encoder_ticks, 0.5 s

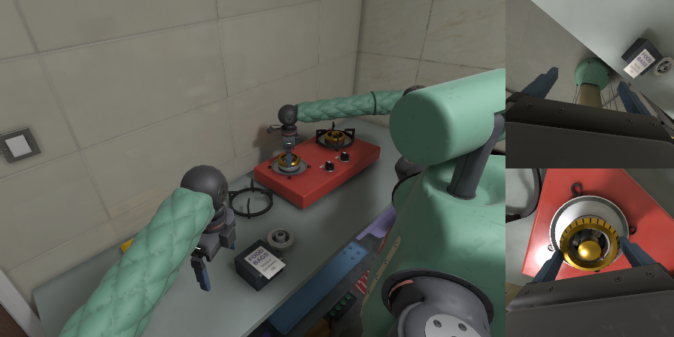R joints 65 91 -69 115 88 -86 6, 576 -618 136, 0 -1 -100, 32 -95 0, 104. L joints 99 51 -78 138 108 -98 89, 486 145 319, 0 0 -100, 0 -100 0, 110. Torso joints 634. Base. Camera 193 521 863, 38 -75 -54, -91 -40 -7
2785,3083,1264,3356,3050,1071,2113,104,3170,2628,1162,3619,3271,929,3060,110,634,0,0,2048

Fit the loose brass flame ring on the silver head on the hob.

2779,3082,1260,3354,3048,1079,2114,94,3170,2627,1161,3618,3271,929,3060,110,634,0,0,2048
